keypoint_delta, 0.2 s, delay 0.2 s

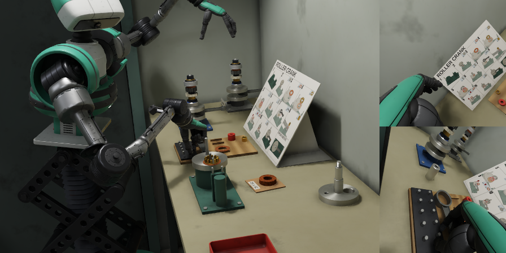R -43 629 1609, 1 100 3, 49 -3 87, 6, tips 15 32 124, 15 62 125, 6 43 74, -9 40 66, -21 39 60. L 82 276 1859, 0 100 -1, -99 0 11, 96, tips 15 12 123, 21 -106 124, 4 -106 125, -13 -107 122, -28 -104 102. Base. Camera 660, -3 32 95, 100 8 0

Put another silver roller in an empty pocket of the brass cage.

R500500500502499505496499495t500505500i501496500m500500500r500499499l500500499 L500500500 B500500500
